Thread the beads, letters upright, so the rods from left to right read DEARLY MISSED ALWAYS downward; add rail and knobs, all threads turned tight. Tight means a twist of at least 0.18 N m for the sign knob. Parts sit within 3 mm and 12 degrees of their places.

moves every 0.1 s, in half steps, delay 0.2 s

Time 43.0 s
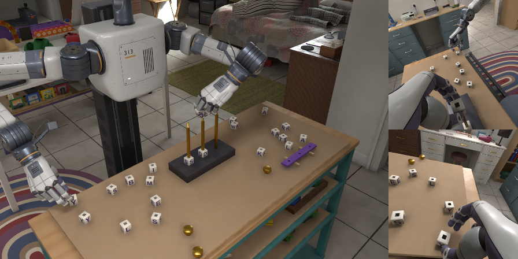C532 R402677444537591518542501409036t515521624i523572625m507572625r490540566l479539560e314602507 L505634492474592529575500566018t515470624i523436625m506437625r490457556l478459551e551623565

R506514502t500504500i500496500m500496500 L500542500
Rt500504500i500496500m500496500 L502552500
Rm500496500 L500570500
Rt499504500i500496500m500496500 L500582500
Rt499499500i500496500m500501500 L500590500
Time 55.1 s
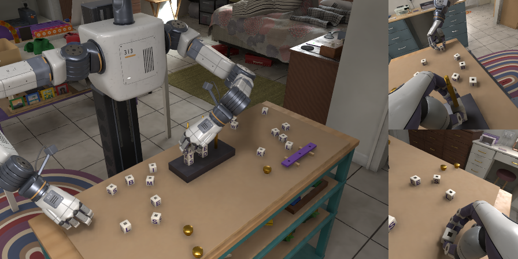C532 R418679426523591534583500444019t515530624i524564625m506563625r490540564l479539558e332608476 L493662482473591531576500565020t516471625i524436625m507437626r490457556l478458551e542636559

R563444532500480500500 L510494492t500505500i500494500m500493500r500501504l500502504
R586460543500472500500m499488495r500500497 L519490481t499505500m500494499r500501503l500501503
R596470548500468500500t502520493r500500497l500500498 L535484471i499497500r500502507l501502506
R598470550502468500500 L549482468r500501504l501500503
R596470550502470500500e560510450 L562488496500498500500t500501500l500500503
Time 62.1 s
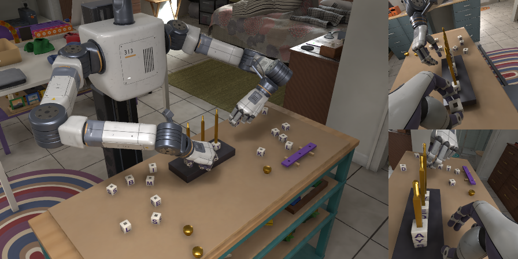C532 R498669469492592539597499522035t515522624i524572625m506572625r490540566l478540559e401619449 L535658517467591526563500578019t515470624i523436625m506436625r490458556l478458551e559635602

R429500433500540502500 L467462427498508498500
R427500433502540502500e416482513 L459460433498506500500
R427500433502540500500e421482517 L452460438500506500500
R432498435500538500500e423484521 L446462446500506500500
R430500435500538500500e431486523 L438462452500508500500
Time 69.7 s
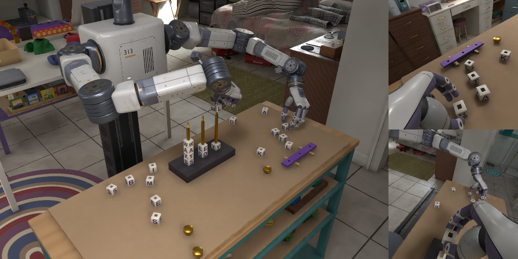C532 R517636504473591531575500566019t515529624i524563625m506563625r490542556l478542551e435606458 L591678547464592483456500590035t515478624i524428625m506429625r491460566l479461559e553626645

R500550500 Lt500497500i500505500m500504500
R500570500 L500500500t500497500i500505500
R500584500 Lt500497500i500505500m500504500
R500590500e494544502 Lt500501500i500501500m500504500
R500586500e498538504 L500498500t501500500i500501499m500499500
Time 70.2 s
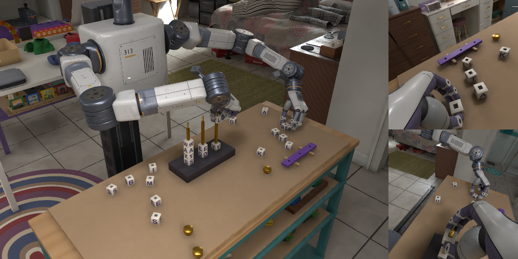C532 R517648504473591531575500566019t515529624i524563625m506563625r490542556l478542551e434612458 L590681547464592483456500590023t515473624i524436626m506435625r491460566l479461559e553627645

R500568500 L500486500t501492498i499504498m500502499r500500499
R500544502t502516496i499492498m500492497r500501500 L498470498500502500500t501482496i499508498m500505498r500500497l500500498
R500520500t501505499i500497499m500497499 L490450492500506500500t502477493i498510497m500509496
R500506500t500499500i500501500m500501500r500499500 L475438483500512500500t502480494i498511497r500500497l501500497
Rt500497500i500504500m500503500r500499500 L459436470500522500500t502480494i498513496m499510496r499500497
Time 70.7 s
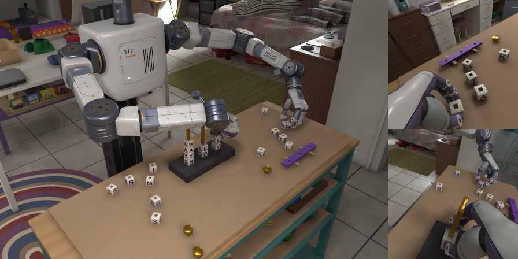C532 R517667504473591531575500566019t515529624i524563625m506563625r490542556l478542551e433622459 L590678546464592483457500590020t515472624i524438625m506436625r491460565l479461559e553626645

R502498498t500496500i500505500m500505500 L444448458500532500500l501500497
R510494490t500496500i500506500m500507500r500499504l501498504 L436458452500536502500r500500497
R519488477t500495500i500505500m500506500l500499503 L432460448500538502500
R524482459500504500500i500504500m500504500r500499507l501498506 L432458448500538500500t502479493i499511496r500499497l500500498
R518480443500506500500t500498500 L432458448500538500500e518506439
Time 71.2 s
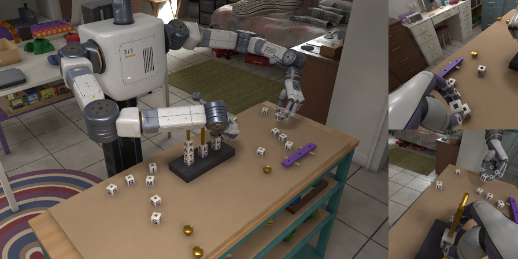C532 R517667504473591531575500566027t515525624i524567625m506567625r490542556l478542551e434622459 L580665540462592489474500596019t515471624i523438625m506437624r490460561l479461555e556627639

R483486433500518498500r500500504l500500503e463488477 L432458450500538500500
R447494428500530498500r500500502l500500502e412490457 L430458449500538500500r500499498l500499499
R419502425500538500500r500500502l500500502e382496452 L428458449500538500500
R409506427500538500500r500500502e372498461 L428458449500538500500
R407506427500538500500e369492469 L432460450500538502500r499499499l500499499
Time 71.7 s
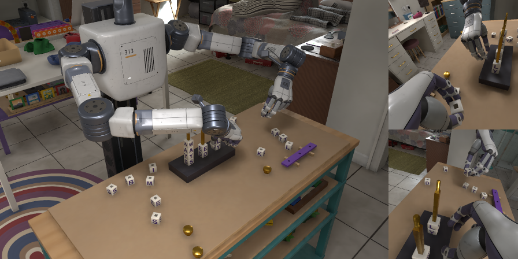C532 R517664489478591534583499556036t515521624i524572625m506572626r490540564l478540558e428620456 L561654526460592504511500599018t515471624i524439625m506437625r490459558l479461553e560628623

R409506429500538500500 L432460450500536502500
R409504431500538500500 L432460450500536502500
R405506433500540500500 L430458449500538500500
R400506442500540502500 L428458449500538500500
R396506452500538502500e373484523 L430458451500536500500
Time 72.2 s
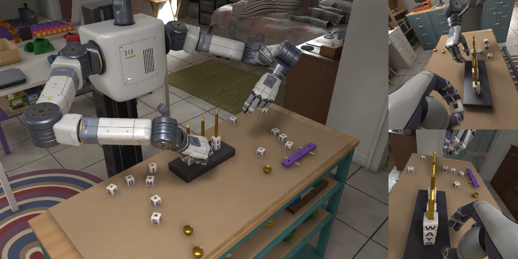C532 R494665471491592539597499525036t515521624i524572625m506572626r490540566l478539559e394618449 L543643514463592517543500590018t515471624i524439625m506437625r490458556l478459551e562628601

R395506462500538500500e373478533 L434460452500536500500
R391506470500538500500 L438462456500534500500
R387506476502538500500 L451472466500526500500
R385506480502538500500 L467482477500516500500
R385506482500538502500 L484492491500508500500
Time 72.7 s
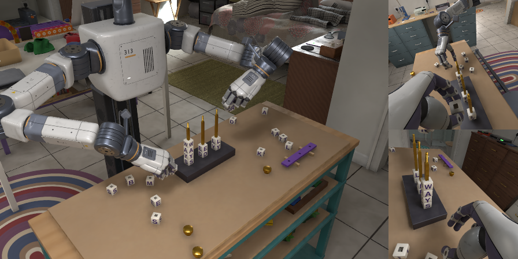C532 R468667459505592540599499490036t515521624i524572625m506572626r490540566l478539559e361615456 L526633501471592528570500572018t515471624i524439625m506437625r490458556l478459551e557623577

R385504482500538502500 L496496498
R389506482500538500500
R399506484500534500500
R424504489500526502500
R452502492500516502500
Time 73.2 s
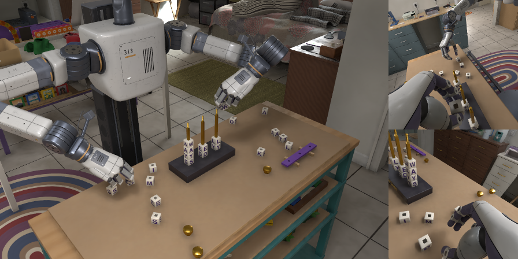C532 R439668454518591536590499457036t515521624i524572625m506572626r490540566l478539559e333608475 L522630498474592530575500566018t515471624i524439625m506437625r490458556l478459551e555621571

R478502495
hold
hold
hold
R504508502 L488504510500496500500
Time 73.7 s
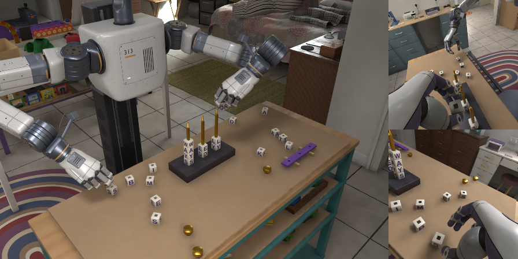C532 R427669452522592533584500445036t515521624i524572625m506572626r490540566l478539559e325604485 L522630498474592530575500566018t515471624i524439625m506437625r490458556l478459551e555621571

R506518506 L479508523500492500500
R510532512502502500500 L475516527498490500500e516514541
R515540513 L479520525498490500500e513514540
R515542513 L487528515
R510536512t500505500i500495500m500494500 L494532504
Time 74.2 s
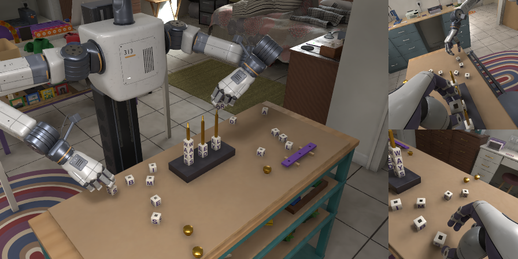C532 R429672453523591534583500445036t515521624i524572625m506572626r490540566l478539559e326604483 L518632502472592528572500569018t515471624i524439625m506437625r490458556l478459551e556623576

R506528508 L500534500
R506520508t500505500i500495500m500494500 L500536500500498500500
R504512506t500505500i500495500m500494500 L500548500
Rt500504500i500495500m500494500 L500564500
Rt500505500i500495500m500494500 L500580500
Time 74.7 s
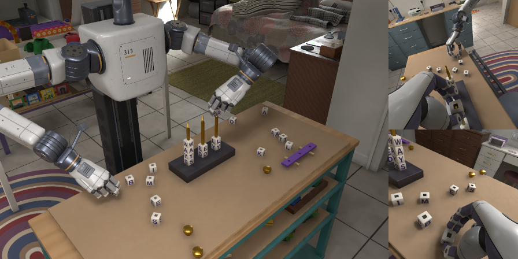C532 R431681456523591534583500444026t515526624i524567625m506566626r490540566l478539559e329606480 L516640504472592527570500571018t515471624i524439625m506437625r490458556l478459551e557628580

Rt500504499i499498500m500498499 L500586500
Rt501512496i499496498m500495497r500500498l501500499 L500572500
R498498500t502520493i498492497m499491495r500500497l501500497 L500550500t502484495i498509497m500507497l500499500
R498486498t502522492i499490496m499489495 L500526500t501494499i499503499m500502499l500499500
R502470500t502521493r500500497 Lt500501500i500499500m500499500l500501500
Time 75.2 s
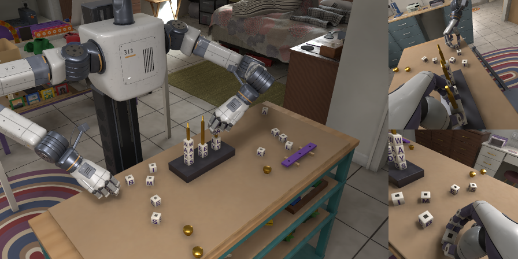C532 R432681456523591534583500444021t515528625i524564626m506563626r490540566l478539559e329606479 L517658504471592527570500572018t515471624i524439625m506437625r490458556l478459551e555637584

R516450501500494500500r500500497l501501498 L500500500t500503500i500497500m500497500l500501500
R534438503500486500500l501501498 L500498498t500505500i500495500m500495500
R560442504500476500500i498490497r500500497l500501498 L508494490i500492500m500494500r500501502l501502502
R580454505500468500500 L517490481t500505500i500492500m500494500r500502506l501501505
R592462507500464500500r500501497l500500498 L533484471t500503500
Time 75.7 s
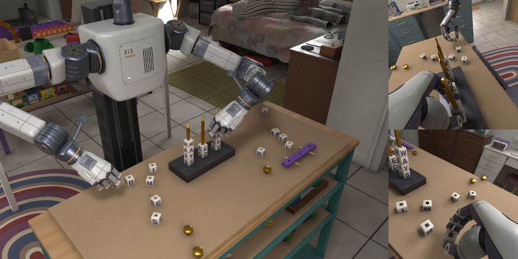C532 R434672456521591535585500448019t515529624i524564625m506563625r490540561l479540555e329606479 L516661504472592527570500572025t515475624i524436625m506434625r489458556l478459551e555638584

R594464508500462500500e585516425 L545480472t500501500r500500503l501500503
R592464509500462500500t501520494r500501498l500501498e592512433 L552486502500496500500m500499501r500500502l501500502
R594462508500462498500e602508436 L555498538500492500500r500500502
R593464515500462500500r500501498e606512444 L559508570500488500500l500500502e525498579
R593462515500464500500e608506452 L561510584500486500500r500500502l500500502
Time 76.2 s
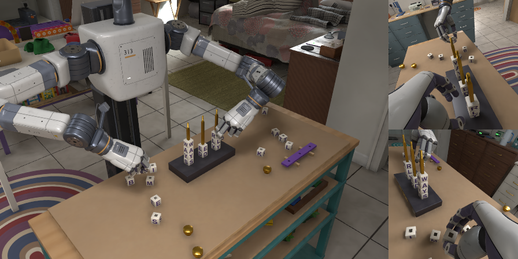C532 R456661458509591540597500477019t515529624i523564625m506563625r490541558l479541552e349611462 L525658499471592527569500572036t515479624i524428625m506428625r490459562l479461556e555635580

R591462519500462500500e611504460 L561512590500486500500r500500502
R585462525500462500500e613496468 L561514590500488502500
R581458533500462498500 L561512590502488500500r500500501l501500501
R576456541500464498500 L561512590502488500500
R572454549500464500500 L561510590500488500500
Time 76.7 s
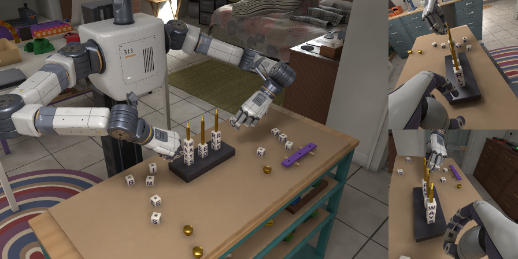C532 R479652463495591541599500511019t515529624i523564625m506563625r490542556l478542552e377612450 L540660519468592524561501580036t515479624i524428625m506428626r490459565l478461559e560635604

R566456554500464500500 L559512588500488500500
R566454560500462500500e606476504 L561512590500486500500
R564454562500462500500 L561514588502486502500e489472578
R562454560500464500500 L561514588502488500500
R558456556500466500500 L561512588500488500500
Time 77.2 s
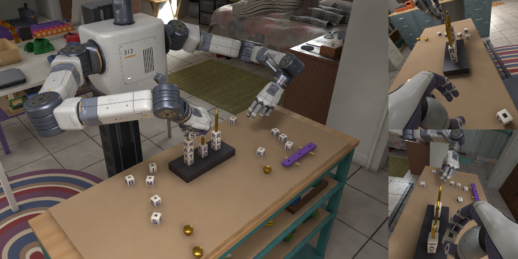C532 R497640475483591537590500543019t515529624i523564625m506563625r490542556l478542552e404609449 L556663542466592520551500586036t515479624i524428625m506428626r490459566l479461560e559632627

R542470542500474500500 L559514590500488500500
R527480529500484500500 L561512588500488500500
R513490514500492500500 L557510584502488500500
L551510574502488500500
L538508557502492500500
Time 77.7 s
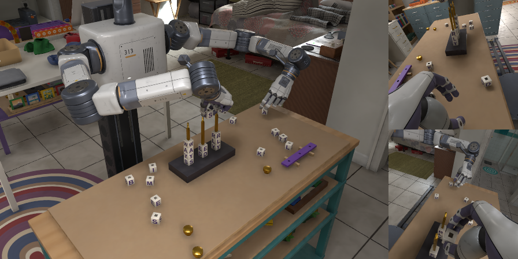C532 R509631488473591531576500565019t515529624i523564625m506563625r490542556l478542552e426604454 L572667566463592516541500591036t515479624i524428625m506428626r490459566l479461560e555625644

L525506537500496500500
L513502518500498500500
hold
hold
hold
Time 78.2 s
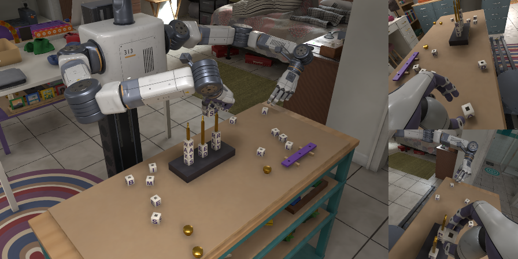C532 R510630488473591531575500566019t515529624i523564625m506563625r490542556l478542552e427604454 L581669578462591514534500594036t515479624i524428625m506428626r490459566l479461560e553621649

hold
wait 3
R490502512500498500500 L494510500
R481506523500494500500 L490520498500502500500
R477514529500494500500 L484532501
R481522525500494498500 L480540501500502500500
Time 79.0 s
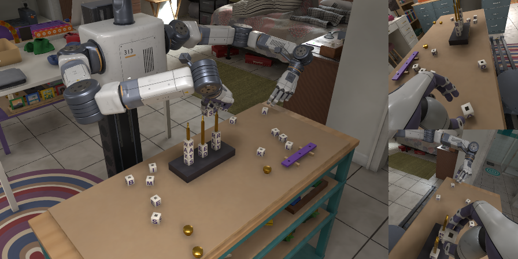C532 R509631490472591531574500567019t515529624i523564625m506563625r490542556l478542552e427604454 L580670578462591514535500594036t515479624i524428625m506428626r490459566l479461560e552621649

R489528514 L480542503500502500500
R496532506 L484534503t500495500i500505500m500506500
R500534500 L490526502
R500536500 L492522502i500505500m500506500
R500548500t500520493r499501500l500500499e498520500 L494514502t500496500i500505500m500506500
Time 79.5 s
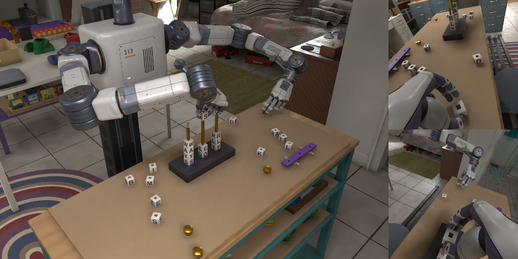C532 R505637494472591529572499570019t515529624i523564625m506563625r490542556l478542552e424608453 L576679579462591515536500593031t515476624i524430625m506430626r490459566l479461560e551622651

R500562500e498526500 Lt500496500i500505500m500506500
R500580500e494532500 Lt500496500i500505500m500506500
R500588500 Lt500501500i500506500m500501499
R500572500 Lt501492498i499503499m500504498l500500499
R500550500t501515496i499493498m500492497 L500498500t502483495i498506498m500507496r500500497l500500497
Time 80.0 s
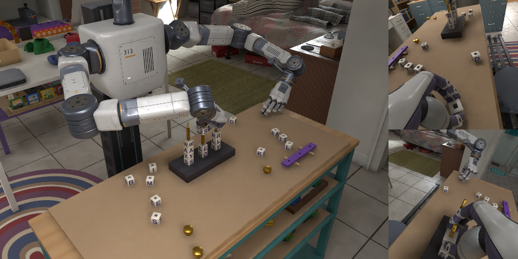C532 R505653494472591530572499570019t514529624i523563625m506563625r490543556l478542551e423615453 L575681579462591515536500593021t515473625i524436626m506437626r490459566l479461560e551623651

R500522500t500505499i500498500m500497499 L500484500t502476492i498508496m500510495
Rt500499500i500501500m500501500 L498466498t502478493r500500497
Rt500497500i500503500m500503500 L489444482500502500500i499510497m499511496r500500497l501499497
R502498498t500496500i500505500m500505500 L475430461500506500500
R510494490 L460434435500512500500r500500497
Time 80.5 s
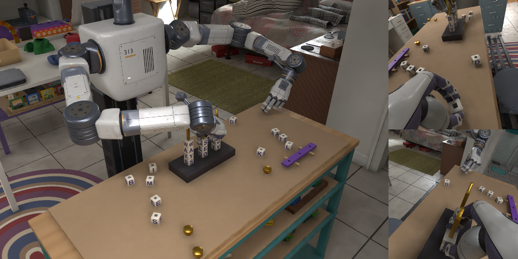C532 R505662494472591530572499569022t514527624i523564625m506564626r490543556l478542551e422620454 L574677579462591515536500593019t515471624i524437625m507438625r490459562l479461557e551621652

R519490477t500495500i500504500m500506500r500499501l500499501 L447446420500514500500r500499497l500500498e520516457
R526484457500502500500t501496500i500504500m500505500r500500503 L443454410500514500500e524524443
R524480437500506500500r500499504l501498505 L441454410500514500500r500499497l500499498e524524437
R497488424500518500500t501499500r501497504l501499504 L439456410500516502500e523526427
R467502417500530500500r500498506 L439454408500516502500
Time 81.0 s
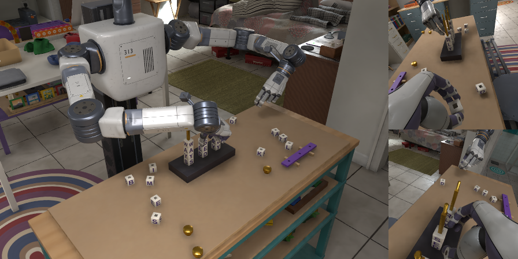C532 R509659487473591530573499569034t514522624i523571625m506572626r490542558l478541552e425619455 L563662561464592519546500589019t515471624i524437625m506438625r490459558l479460553e555624644

R443514412500538500500l501500505e407502473 L439454408500516500500r500499499l500499499
R437516410500540500500e401502478 L439454408500514500500
R437516412500540500500r500500502l501499503e405502484 L441456410498514500500
R439516414500538500500e412500489 L441456412498514500500
R439516414500538502500r500500501 L441454412500516500500
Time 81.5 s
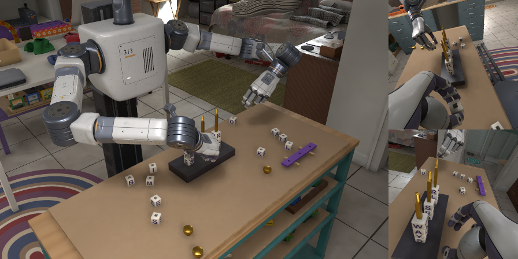C532 R499660466482591537589499545036t514521624i523572625m506573626r490540565l479539559e410618450 L547650537467591524558500582019t515471624i524437625m506438625r490458556l478458551e560629622

R439514414500538502500 L441454410500514500500
R437514414498538500500 L441456410500514500500
R437516412498538500500 L441456410500516500500
R437514414500538500500e436494506 L443456414500516500500e478468393
R439516414500538500500e442492508 L445460420498514500500e474466403
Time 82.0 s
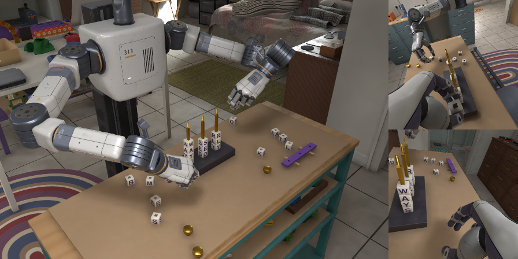C532 R484664444495591540599500513036t514521624i523572625m506573626r490540566l479539559e389619449 L532638514470591528568500573019t515471624i524437625m506438625r490458556l478458551e561628594

R441514418500538500500 L460470439498510500500e477474429
R445514426500534500500 L475480461
R458510442498526500500 L489490482500502500500
R473506463498518500500
R487502482 Lt501479493r500499499
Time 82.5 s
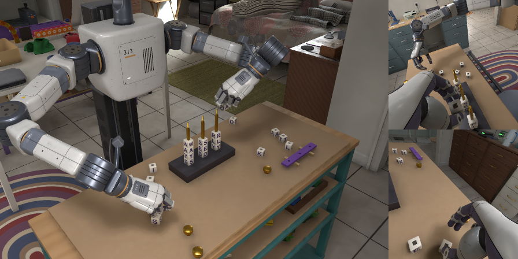C532 R469668423508591540598500480036t514521624i523572625m506573626r490540566l479539559e375618451 L522630498473591530575500566019t515471624i524437625m506438625r490458556l478458551e555621572

hold
hold
hold
R504510504 L490502510
R506520508 L483506519498502500500
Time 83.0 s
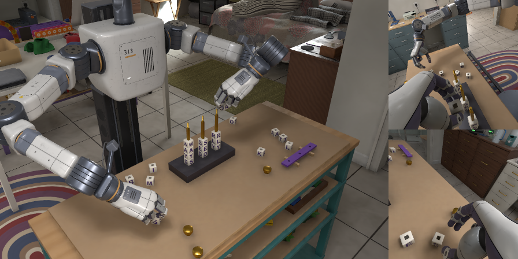C532 R467669419510591539597500475036t514521624i523572625m506573626r490540566l479539559e372618452 L522630498473591530575500566018t515471624i524437625m506438626r490457556l478458551e555621571

R509534514500498500500 L477512527498504502500
R511540518 L477518527500506502500
R509542520 L485524519
R507534516500498500500t501505500i500495500m500494500 L492528506
R504528512 L498530500
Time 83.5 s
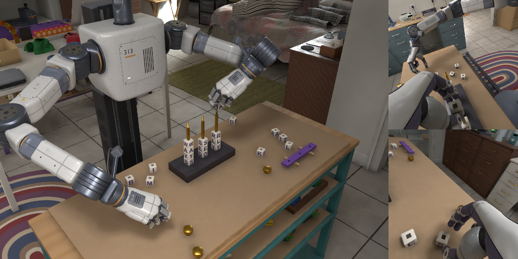C532 R469676422510591539597500476036t514521624i523572625m506573626r490540566l479539559e373621452 L517633504474591531577501564018t515471624i524437625m506438626r490457556l478458551e556624575

R504522508m500494500 L500532500
Rt500504500i500495500m500494499 L502536500
R500504502t500503500i500495500m500494499 L500542500
Rt500503500i500495500m500495500 L500558500
Rt500499500i500495500m500501500 L500568500e499526520
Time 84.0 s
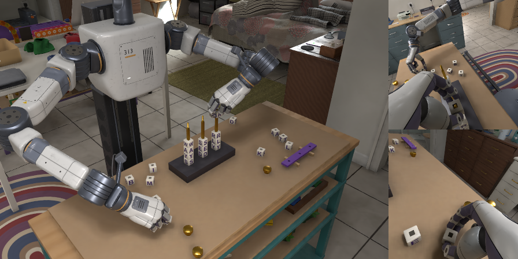C532 R470681425509591539597500477023t515527624i524565625m506565625r490540566l479539559e374624453 L516642504474591531577501564018t515471624i524437625m506438626r490457556l478458551e555629577

Rt500508498i500497499m500498499 L500562500e499522516
R500498500t501516496i499494498m500494497r500500497l500500498e500492498 L500542500t500484496i499508498m500508497
R500486500t502523493i498492497m500490496l501500497 L500520500t500494499i500503499m500503499
R500470502i498491497r500500497 L500506500t500501500i500499500m500499500
R509446514500496500500i499489497m499489496r500500497l501501497 Lt500503500i500496500m500497500
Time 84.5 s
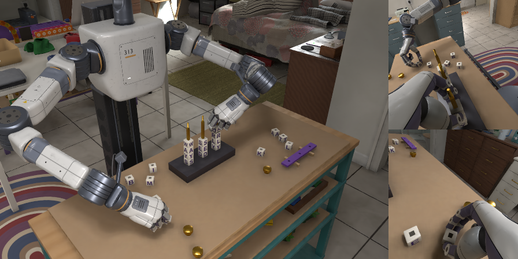C532 R470681425510591539597500477020t515528624i524563625m506563625r490540564l479539558e374623452 L516655504473591531577501564019t514472624i524437625m506438626r490457556l478458551e555635580

R519430529500488500500r500500497 L502498498t500504500i500494500m500495500
R536430553500478500500l500500498 L510494490t501505500i500494500m500492500r500502504l501502502
R547440570502468502500r500501497l500500498 L519490479t501505500i500495500l500501503
R553448578502464502500e548482488 L535484469t500503500i500496500m500495500r500502507l501502506
R555446580500464500500t503521493i498490496r500501497l500501498e554482488 L549482464498496500500t500501500r500500504
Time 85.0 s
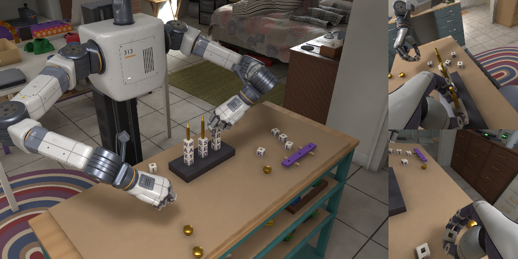C532 R474666433505592540599500487019t515529624i524562626m506563625r490540560l479539555e374619451 L518655503474591531577501564031t515477624i524431625m506431626r490458558l479459552e555635579

R555448582500464500500e558482490 L551488478498482500500r500500504l500501502
R553448582500464500500e562484492 L546500496500470500500l500500502
R555446582500464500500r500501499l500501499e570482493 L544506510500462500500r500500502
R555446582500464500500e572486497 L547510516500460500500r500500502
R555450580502466500500e576484501 L547512518500462498500l500500502
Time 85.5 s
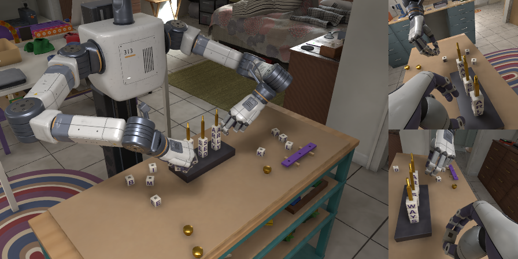C532 R488653453492592539598500520019t515529624i524563625m506562625r490541557l479540552e388614449 L529653497469591527567501574036t515479624i524428625m506428626r490459564l478461558e555631577

R553448580502466500500r499501499l500501499e578482505 L545514518500462500500r500501501
R553450580500466500500e584476509 L545512518500462500500
R553448582500466500500e589474513 L547514520500462500500
R551450576500466500500 L547510520500462500500
R545456570502470500500 L545512520500462500500
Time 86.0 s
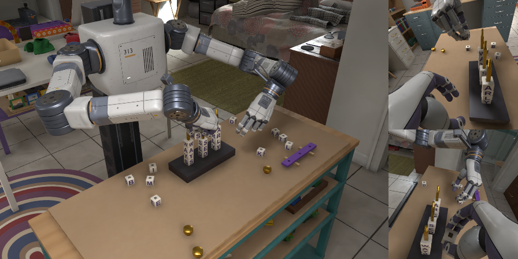C532 R501639474480592535587500549019t515529624i524563625m506562625r490542556l478542551e409609449 L541656502462591514537501593036t515479624i524428625m506428626r490460566l478461560e559633593

R534468553502478500500 L543512518500462500500
R521478533500486500500 L543512518500462500500
R511490514 L545512518500460500500
R502498504500498500500 L543514518500460500500
L545512518500460500500
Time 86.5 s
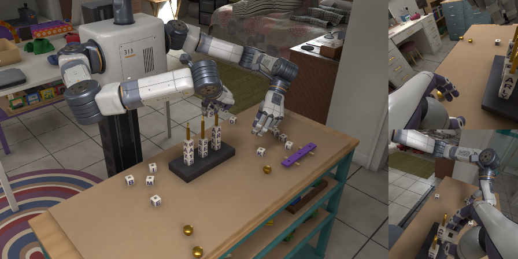C532 R510630488473591530575500566019t515529624i524563625m506562625r490542556l478542551e427605454 L552659506459591501504501600036t515479624i524428625m506428626r490460566l478461560e560634607

L545512518500462500500
L545512518500462500500
L545514518500462500500
L543512518500462500500
L543512518500462500500
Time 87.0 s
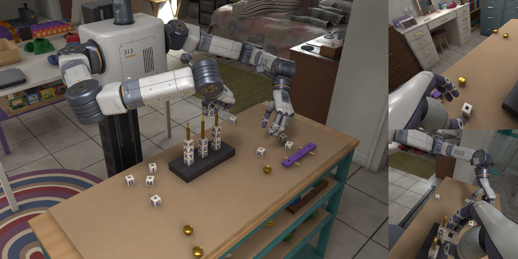C532 R510630488473591530575500566019t515529624i524563625m506562625r490542556l478542551e428605455 L564662510461591487469501595036t515479624i524428625m506428626r490460566l478461560e560633619

L543514518500462500500
L545514518502460500500
L545512518502460500500e499488522
L543512518500460500500
L543512518500462498500
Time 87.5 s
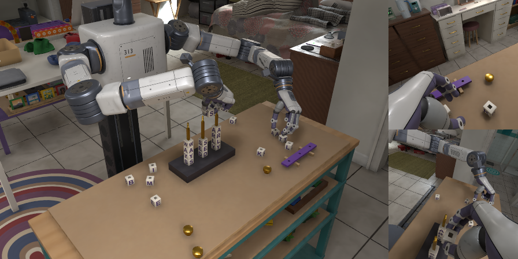C532 R510630488473591530575500566019t515529624i524563625m506562625r490542556l478542551e428605455 L575665515468591475438500579036t515479624i524428625m506428626r490460566l478461560e559632626

R500498500 L541514516500462500500t500496500i500504500m500504499
L537512515500466500500t500494499i499503500l501500499
L528508511500474500500t500497500i500503500l501500500
L516504507502486500500t500494499i499503499m500503499l500500499
Lt500502500i500501500m500499500l500501500
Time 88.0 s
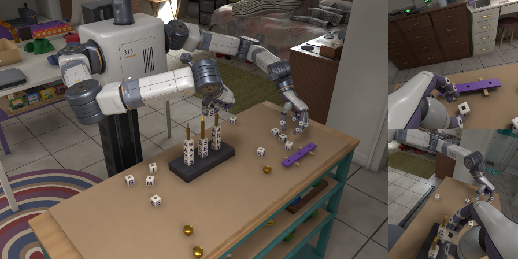C532 R510630488473591530575500566019t515529624i524563625m506562625r490542556l478542551e428605455 L586668519478591466417500555029t515475624i524431625m506431625r490460566l479461559e558631630

Lt500496499i500503499m500502499r500500499l500500499
Lt500502501i500499501m500500501r500500501l500500501
R498500502 L498502498
R492502510 L498510496r500500501l500500501
R485506519498500498500 L496520492t500501500
R479512525e478500491 L493532486
